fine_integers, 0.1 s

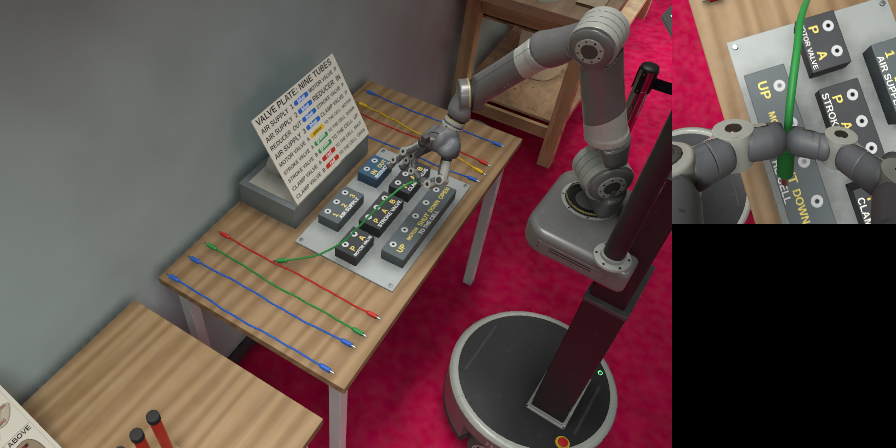R 477 173 1098, 15 50 -85, 96 -28 0, 0, tips 0 -10 159, 30 95 177, 0 11 159, -30 95 176. Base. Camera -118 1347 2344, 41 -54 -74, -79 -61 0
47676,17330,109808,-21973,-16426,-6245,0,0,-965,15896,3034,9464,17657,0,1104,15919,-3034,9454,17607,0,0,0

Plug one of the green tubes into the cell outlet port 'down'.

48688,13854,107816,-20589,-16898,-6663,0,0,855,14521,3034,9457,17663,0,-1510,14137,-3034,9446,17609,-7,0,-2
